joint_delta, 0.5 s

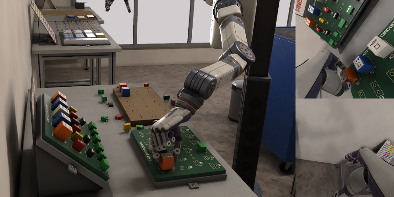R joints 114 27 -97 92 -102 78 -112, 613 -65 327, 0 0 -100, 100 0 0, 96, tips 15 -12 123, 21 106 124, 4 106 125, -13 107 122, -28 104 102. L joints -20 67 53 39 66 -51 -53, 228 936 62, -15 33 -93, -91 -42 0, 16, tips 14 -26 124, 15 -67 125, 6 -45 62, -10 -42 56, -22 -42 51. Torso joints 727. Base. Camera 149 1815 554, 14 -93 -35, -99 -17 4

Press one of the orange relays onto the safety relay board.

R500495500495500501500500 L540499464461510518471485t502476493i504523492m500500500r500500500l501500500 B500500500
